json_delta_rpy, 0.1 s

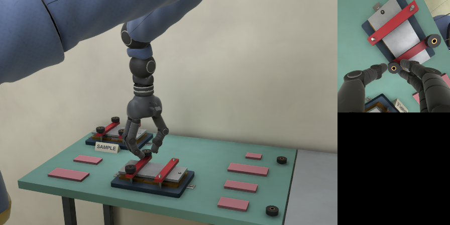R 661 62 875, 0 0 -100, -98 20 0, 31, tips 0 -28 176, 15 26 178, -15 26 178. Base. Camera -56 -875 1376, 62 72 -31, 75 -66 -2

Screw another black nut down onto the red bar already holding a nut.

{"arm": {"rotation": {"roll": 0.0, "pitch": 0.0, "yaw": 10.6}}}
